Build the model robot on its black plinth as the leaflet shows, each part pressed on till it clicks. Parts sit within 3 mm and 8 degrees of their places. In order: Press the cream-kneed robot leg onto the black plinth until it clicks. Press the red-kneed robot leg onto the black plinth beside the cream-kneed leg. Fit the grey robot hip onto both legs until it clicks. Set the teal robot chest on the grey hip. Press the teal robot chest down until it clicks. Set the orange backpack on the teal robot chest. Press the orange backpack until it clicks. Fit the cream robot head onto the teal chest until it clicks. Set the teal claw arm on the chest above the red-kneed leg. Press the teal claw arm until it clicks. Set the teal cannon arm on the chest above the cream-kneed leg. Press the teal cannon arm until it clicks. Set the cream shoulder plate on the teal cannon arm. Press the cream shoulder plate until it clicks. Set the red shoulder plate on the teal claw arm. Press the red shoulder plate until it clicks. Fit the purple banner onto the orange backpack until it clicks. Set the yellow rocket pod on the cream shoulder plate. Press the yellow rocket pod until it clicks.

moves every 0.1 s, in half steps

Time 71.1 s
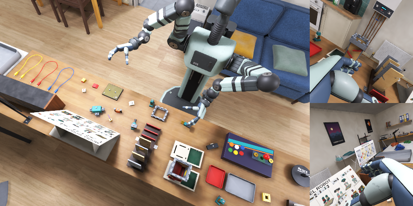C563 R461690409476535409403485520081t513490603i518589604m503590605r489590602e545632448 L557727345405529488481478596081t513510603i518411604m503411605r489410602e639659360

R502498501 L502498501
R502494501 L500494503
R503480503e500482497 L500480503e500482500
R502462504e498464499 L502462504e500466497
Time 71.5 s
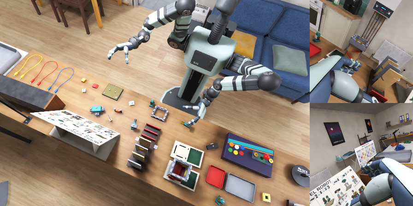C563 R461688409476535409403485520081t513490603i518589604m503590605r489590602e546631448 L557725345405529488481478596081t513510603i518411604m503411605r489410602e639658360

R502452504e500456497 L503450503e503456500
R502450504e505458497 L503450503e503454503
R502452501e504460495 L502454501e502458501
R502460501e497460495 L500462503e498464496
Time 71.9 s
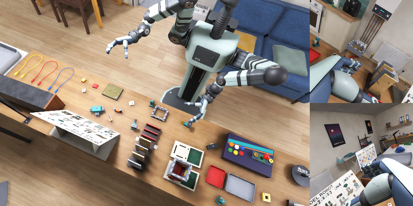C563 R461677410476535409403485520081t513490603i518589604m503590605r489590602e547622448 L557714345405529488481478596081t513510603i518411604m503411605r489410602e639647360

R502474501e487464497 L500474503e494474492
Le495490493
hold
R502500501
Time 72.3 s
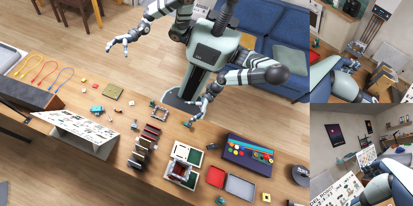C563 R461674409476535409403485520081t513490603i518589604m503590605r489590602e545617448 L557712345405529488481478596081t513510603i518411604m503411605r489410602e638644359

hold
hold
hold
Rr500496501
Ri501500500m501500500r500476499
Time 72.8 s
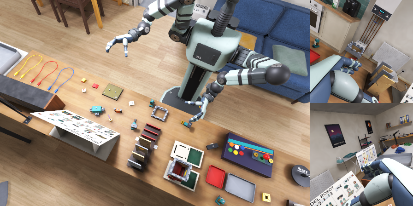C563 R461674409476535409403485520081t513490603i518589604m503590605r489589602e545617448 L557711345405529488481478596081t513510603i518411604m503411605r489410602e639644359

Ri502500500r501450481
Rm502500500r502451459
Rr503472456
Rr501493472
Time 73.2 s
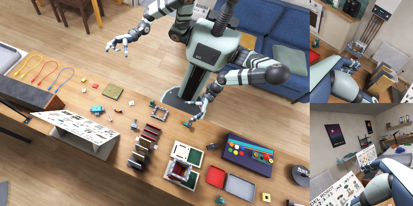C563 R461674409476535409403485520081t513490603i520589604m505590605r491535574e545617448 L557711345405529488481478596081t513510603i518411604m503411605r489410602e639644359

Rr500499492
Rr500500497
R503504497t500503501i500495501m500497500
R504518480504496498500t500506501i500491501m500494500e496514462
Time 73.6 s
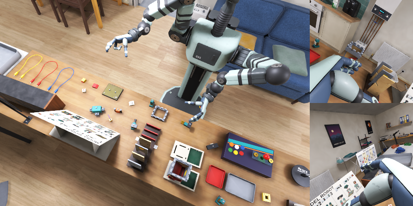C563 R461674409476535409403485520081t513489603i520589604m505590605r492533556e545617447 L557711345405529488481478596081t513510603i518411604m503411605r489410602e639644359

R506534460508494497500t500509501i500489501m500491500e496522438
R505552439512492495500t500510500i500489500m500490500e496532425
R507564427517490493500t500510500i500490500m500489500e498540419
R509568423518488494500t500511500i500496500m500489500e500540426
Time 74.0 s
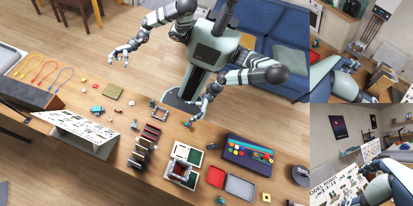C563 R462686396483544412402487513061t513502604i520573605m505577605r492534555e544624432 L557711345405529488481478596081t513510603i518411604m503411605r489410602e639644359

R510566424518488494500t500506500i500496500m500495500e494530452
R510566427517488493500t500505500i500497500m500495500e483518474
R509566428515490495500t500511499i500494499m500495499e471514485
R506566426517490496500t499500500i501500500m500499500e462516486
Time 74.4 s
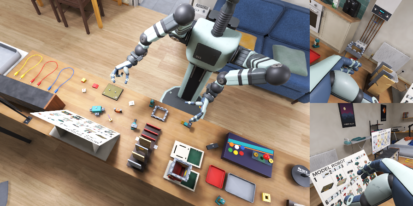C563 R465701379493555417401490502045t513511604i520568605m505569605r492534555e540628425 L557711345405529488481478596081t513510603i518411604m503411605r489410602e638644359

R506566423518488497500t500499500i501500500m500499500e468528473
R509566423518488497500t500497500i500501500e467534468
R509562428517490496500e469536468
R507548446512492495500
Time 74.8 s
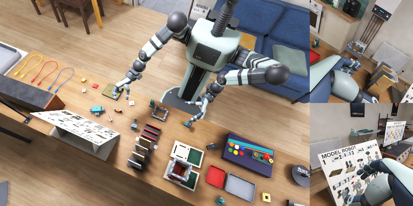C563 R466716362501566425400493493046t513510604i520568605m505568605r492534555e533634420 L557711345405529488481478596081t513510603i518411604m503411605r489410602e639644359

R506532466507494498500
R503512487503498500500
hold
L502498504
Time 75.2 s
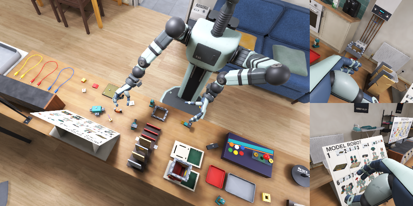C563 R467720358504568427401495491045t513510604i520568605m505568605r492534555e532637417 L557711345405529488481478596081t513510603i518411604m503411605r489410602e638644360

R502498501
B501501502
B504506510
B509514523
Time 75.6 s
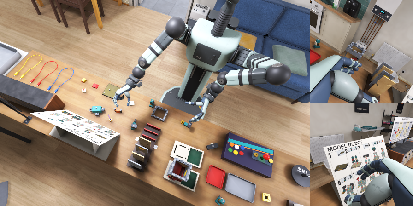C563 R468720356504568427401495489045t513510604i520568605m505568605r492534555e533638415 L558711344405529487480478596081t513510603i518411604m503411605r489410602e640644359

R505498497502500501500 B514523537
B518530550
B521536560
B523541567
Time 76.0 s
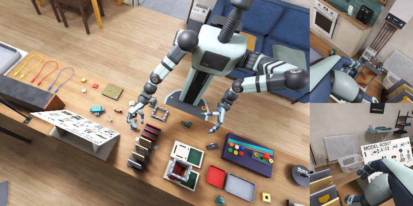C563 R492720324515569429403495475045t513510604i520568605m505568605r492534555e549638393 L584711326408529473466478592081t513510603i518411604m503411605r489410602e663644353

B524544571
R501496508 B525545573
B525544572
B524542569
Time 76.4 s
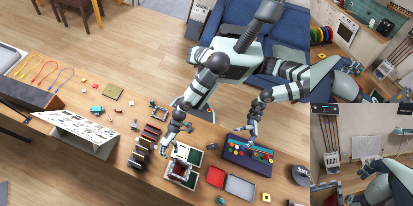C563 R538720285530569434411495455045t513510604i520568605m505568605r492534555e577637365 L626711306416529454448478582081t513510603i518411604m503411605r489410602e697644350

B522538563
B519532554
B515526543
B511518531
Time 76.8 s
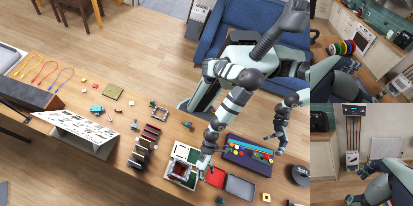C563 R575720264539569439419494442045t513510604i520568605m505568605r492534555e603637347 L659712298424529442436478573081t513510603i518411604m503411605r489410602e723644353

B506510517
hold
hold
hold
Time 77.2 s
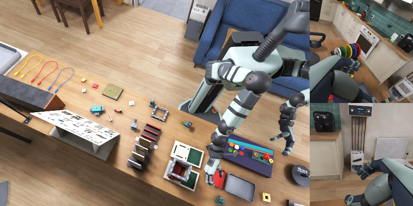C563 R584720260542569441422495438045t513510604i520568605m505568605r492534555e607637345 L667711298427529439432478570081t513510603i518411604m503411605r489410602e727644354

hold
hold
R512516492502498501500
R519538484504496501500
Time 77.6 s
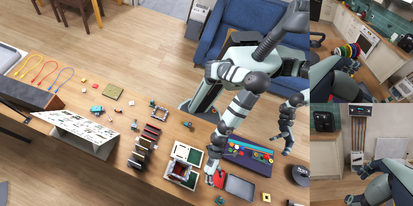C563 R585722259542569441422495438045t513510604i520568605m505568605r492534555e608639344 L667711298427529439432478570081t513510603i518411604m503411605r489410602e728644354

R525560474506494502500
R532574467507492504500
R539582465509492505500
R540582463510492504500
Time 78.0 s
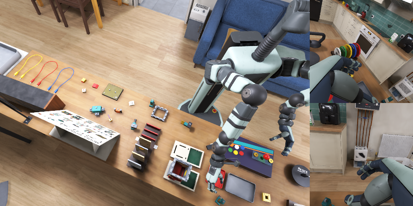C563 R592737252543573448426497433045t513510604i520568605m505568605r492534555e609650335 L667711298427529439432478570081t513510603i518411604m503411605r489410602e728644354

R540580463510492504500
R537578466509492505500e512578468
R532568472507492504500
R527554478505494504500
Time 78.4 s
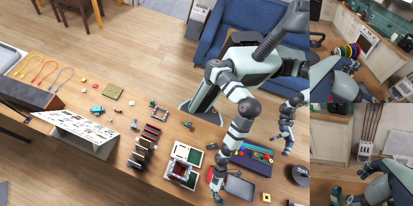C563 R600753245544578455429499429045t513510604i520568605m505568605r492534555e611665329 L667711298427529439432478570081t513510603i518411604m503411605r489410602e728644354

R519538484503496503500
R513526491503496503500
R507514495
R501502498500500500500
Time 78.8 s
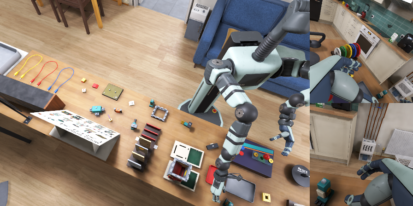C563 R603761241544580459432500427045t513510604i520568605m505568605r492534555e611672327 L667711298427529439432478570081t513510603i518411604m503411605r489410602e728644354

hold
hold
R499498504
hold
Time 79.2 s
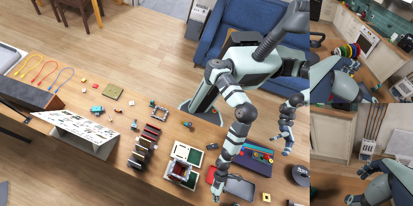C563 R603761241544580459432500427045t513510604i520568605m505568605r492534555e611672327 L667711298427529439432478570081t513510603i518411604m503411605r489410602e728644354

R502498501
R515498495
R533500486
R552498476500498500500
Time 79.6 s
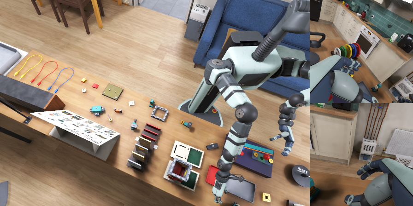C563 R607761239544580459432500427045t513510604i520568605m505568605r492534555e612673327 L667711298427529439432478570081t513510603i518411604m503411605r489410602e728644354

R569498469
R566500473500498500500e508532497
R554498478
R536496483498498499500
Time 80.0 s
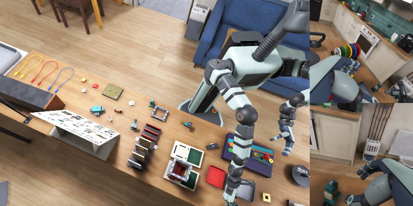C563 R619761234544580460433500426045t513510604i520568605m505568605r492534555e615678327 L668711298427529439432478570081t513510603i518411604m503411605r489410602e728644354

R528498489
R514498496
hold
hold
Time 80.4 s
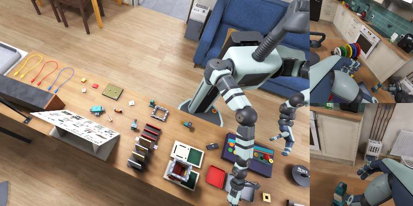C563 R624761231545579459433500426045t513510604i520568605m505568605r492534555e616681327 L667711298427529439432478570081t513510603i518411604m503411605r489410602e728644354

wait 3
R496498505
hold
R497496503
hold
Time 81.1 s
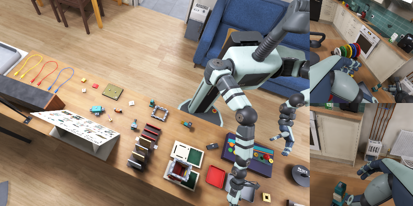C563 R624761232545579459433500426045t513510604i520568605m505568605r492534555e616680327 L667711298427529439432478570081t513510603i518411604m503411605r489410602e728644354

R497498503
hold
R504506498
R511518491
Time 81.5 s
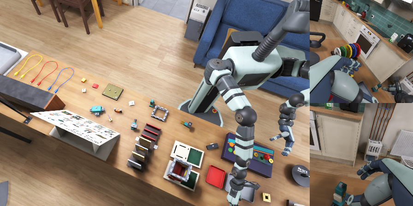C563 R624762231545579459433500426045t513510604i520568605m505568605r492534555e615681327 L667711298427529439432478570081t513510603i518411604m503411605r489410602e728644354

R517530486
R521536481499500502500
R522534484
R518526489
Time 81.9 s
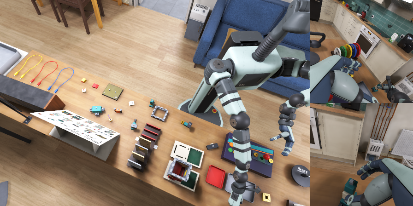C563 R629770227545580459433500426045t513510604i520568605m505568605r492534555e615695327 L667711297427529439432478570081t513510603i518411604m503411605r489410602e728644354

R512518492
R507514495
R503506500
hold
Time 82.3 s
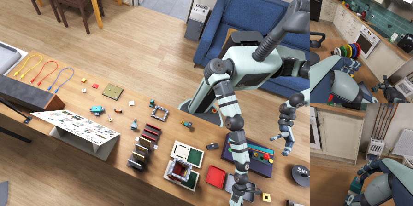C563 R630773225544580459433499426045t513510604i520568605m505568605r492534555e614705328 L667711298427529439432478570081t513510603i518411604m503411605r489410602e728644354

hold
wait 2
R499496507
R499496510
hold
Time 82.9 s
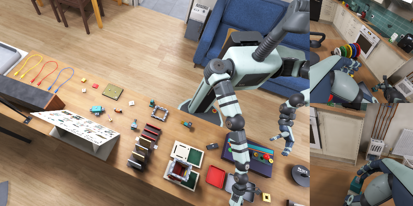C563 R630773225544580459433499426045t513510604i520568605m505568605r492534555e614704328 L667711298427529439432478570081t513510603i518411604m503411605r489410602e728644354

hold
hold
Rt500503500i500497500m500498500
Rt500506500i500495500m500495500
R499496504i500495500
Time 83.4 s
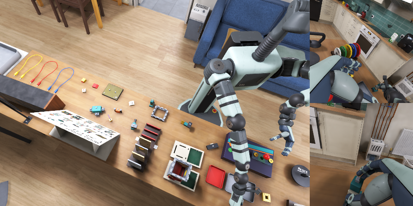C563 R630772225545580459433499426039t513514604i520565605m505565605r492534555e614703328 L667711298427529439432478570081t513510603i518411604m503411605r489410602e728644354

Rt500504500i500495500m500495500
Rt500504500i500496500m500495500
Ri500496500m500495500
Rt500503500i500496500m500495500
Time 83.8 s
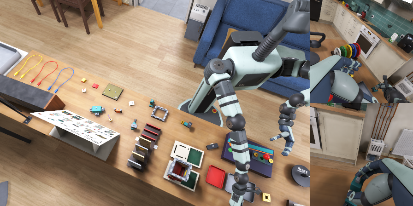C563 R630772225545580459433499426029t513518604i520560605m505559605r492534555e614703328 L667711298427529439432478570081t513510603i518411604m503411605r489410602e728644354

Rt500504500i500496500m500495500
Ri500496500m500495500
Rt500504500i500496500m500495500
Rt500499500i500496500m500501500
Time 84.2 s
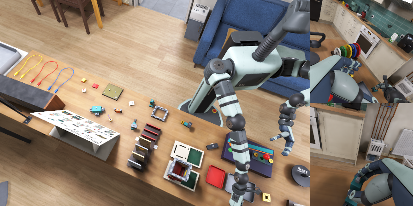C563 R630772225544580459433499426023t513520605i520555605m505555606r492534555e614703328 L667711298427529439432478570081t513510603i518411604m503411605r489410602e728644354

Rt500501500i500499500m500499500
Rt500512498i499496499m500494498r500500499
Rt502522494i499492497m499489496r500500497
R498494506t502526491i499488496m499487494
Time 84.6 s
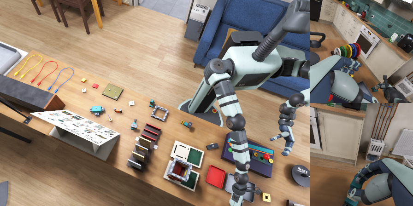C563 R630772225545580459433499426017t514524604i520554605m505554605r492534553e614703328 L667711298427529439432478570081t513510603i518411604m503411605r489410602e728644354

R498482506t501522491i499489496
R499464504t501522491i498488496m500487494r500500498
R499444504t500516495i498492498m500490497r500500498
R497436503i499492498r500500498
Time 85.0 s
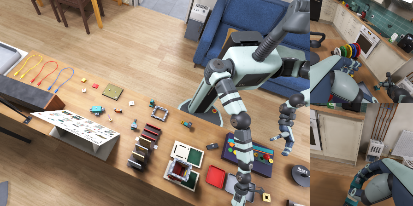C563 R630766226545580459433499426017t513524604i519553605m505553605r492534551e616694327 L667711297427529439432478570081t513510603i518411604m503411605r489410602e728644354

R497442503r500500498
R497456503r500500498
R497468503
R497478503
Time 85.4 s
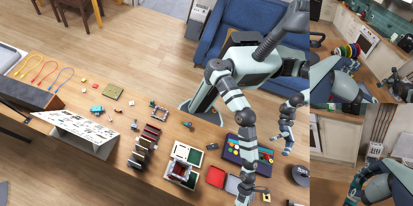C563 R630755226545580459433499426017t513523604i520553605m505553606r492534549e616684327 L667711298427529439432478570081t513510603i518411604m503411605r489410602e728644354

Rm500491496r500501499
hold
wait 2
Rr500501499
hold
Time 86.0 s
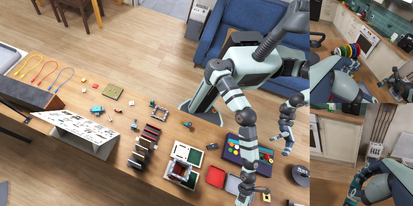C563 R630755226545580459433499426017t513523604i520553605m506553606r492535548e616683327 L667711298427529439432478570081t513510603i518411604m503411605r489410602e728644354

R499498502
hold
hold
R482484511500492500500
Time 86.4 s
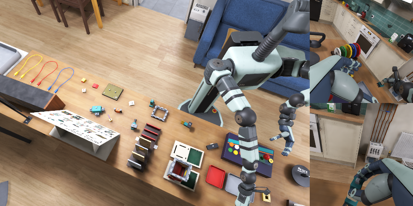C563 R630755226545580460434500425017t513523604i520553605m506553606r492536547e616684327 L667711298427529439432478570081t513510603i518411604m503411605r489410602e728644354

R463466521500484500500
R441446534500474500500t502519494m499490495r500501500
R431438552501468498500t502518495
R431444567501468498500t502520493i499492497e456420515
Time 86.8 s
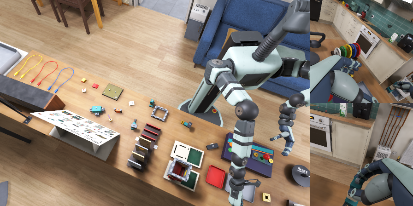C563 R618744234552580469450500414017t514523604i520553605m506552605r492536547e609667328 L667711298427529439432478570081t513510603i518411604m503411605r489410602e728644354

R439458582501472498500t502522492i498490497m499489495
R449474593501476498500t502525490i498489496m499488494
R455484601500480500500
R461492604500482500500t502524491
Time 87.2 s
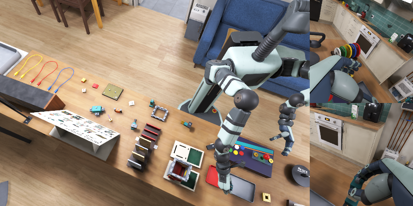C563 R607739255556580478465500406017t514524604i519553605m506553605r492536547e602652333 L667711298427529439432478570081t513510603i518411604m503411605r489410602e728644354

R462494605500482500500
R462496605500484500500e467474514
R462498605501484498500e463480513
R465498605501484498500
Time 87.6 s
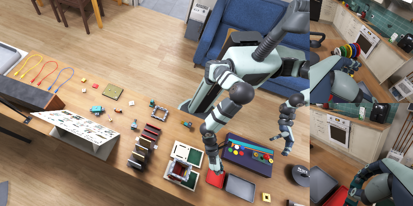C563 R600739274559580484475500403017t514524604i519553605m506552605r492536547e594645337 L667711298427529439432478570081t513510603i518411604m503411605r489410602e728644354

R465498602500484500500
R471498583502488501500
R482500561503490500500
R492500533
